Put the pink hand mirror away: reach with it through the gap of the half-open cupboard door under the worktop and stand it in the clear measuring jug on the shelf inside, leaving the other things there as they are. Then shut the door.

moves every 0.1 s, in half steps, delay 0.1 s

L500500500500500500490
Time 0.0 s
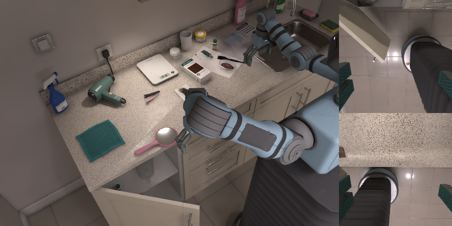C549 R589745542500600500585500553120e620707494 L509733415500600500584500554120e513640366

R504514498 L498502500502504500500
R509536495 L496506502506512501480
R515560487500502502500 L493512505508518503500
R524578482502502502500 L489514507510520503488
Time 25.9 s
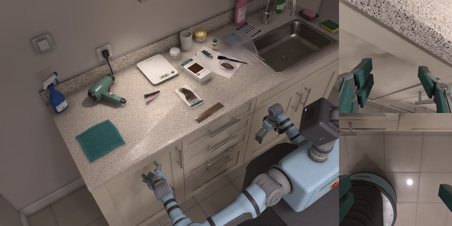C549 R615865515498600504584500554120e647824464 L457819436469557576561451562070e505773342

hold
hold
hold
hold
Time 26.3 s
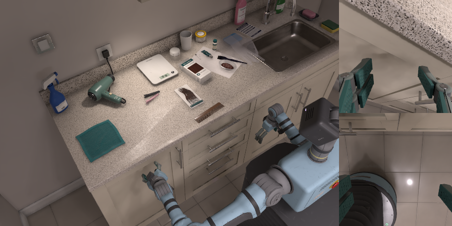C549 R615865515498600504584500554120e647824464 L457819436469557576561451562070e505773342

done
